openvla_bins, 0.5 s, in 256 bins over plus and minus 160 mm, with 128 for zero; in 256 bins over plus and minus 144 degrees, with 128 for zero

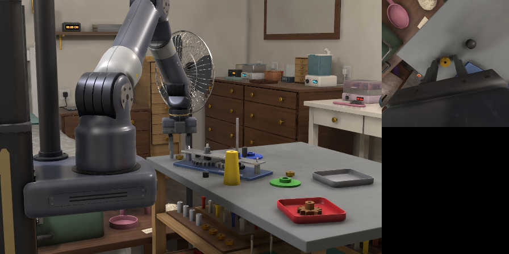R -37 90 1816, 1 99 16, 100 -2 8, 40. Base. Camera 389, -1 -99 -16

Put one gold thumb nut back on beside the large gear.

128 128 128 128 128 128 0 128 128 128
